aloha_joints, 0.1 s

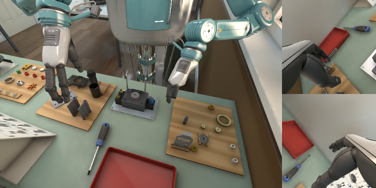R joints 61 42 -57 107 40 -84 53, 531 -199 305, 0 0 -100, 100 0 0, 96, tips 15 -12 123, 21 106 124, 4 106 125. L joints 45 36 -64 112 29 -68 42, 450 101 186, 0 0 -100, -91 42 0, 32, tips 15 -14 124, 15 -79 125, 6 -44 74. Torso joints 428. Base. Camera 801 0 567, -67 -3 -74, -5 100 1
[0.777, 0.636, -1.116, 1.947, 0.511, -1.193, 0.732, 0.34, 0.015, -0.014, 0.124, 0.015, -0.079, 0.125, 0.006, -0.044, 0.074, 1.063, 0.725, -0.999, 1.864, 0.696, -1.460, 0.925, 1.00, 0.015, -0.012, 0.123, 0.021, 0.106, 0.124, 0.004, 0.106, 0.125, 0.428, 0.000, 0.000, 0.000]

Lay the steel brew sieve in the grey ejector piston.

[0.760, 0.699, -1.112, 1.809, 0.537, -1.037, 0.694, 0.34, 0.015, -0.014, 0.124, 0.016, -0.080, 0.125, 0.006, -0.044, 0.073, 1.063, 0.725, -0.999, 1.863, 0.696, -1.460, 0.925, 1.00, 0.015, -0.012, 0.123, 0.021, 0.106, 0.124, 0.004, 0.106, 0.125, 0.429, 0.000, 0.000, 0.000]
